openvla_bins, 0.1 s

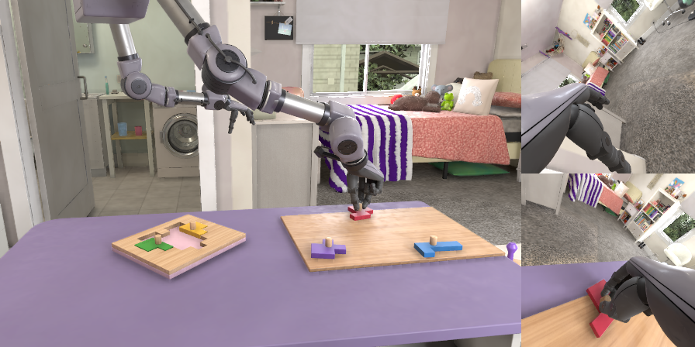R 260 81 1095, 1 96 27, 68 -20 71, 6, tips 15 37 124, 21 59 125, 5 57 124, -11 40 62, -27 37 56. L -84 -205 1798, 8 81 58, -80 40 -45, 96, tips 15 12 123, 26 -105 124, 5 -106 125, -16 -106 122, -40 -102 103. Base. Camera 413, -1 -96 -27

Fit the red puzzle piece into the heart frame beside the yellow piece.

127 124 126 128 128 128 0 128 128 128 128 128 128 128 129 129 128 128 127 128 128 127 128 128 128 128 128 128 255 128 128 128 128 128 128 128 128 128 128 128 128 128 128 128 128 128 128
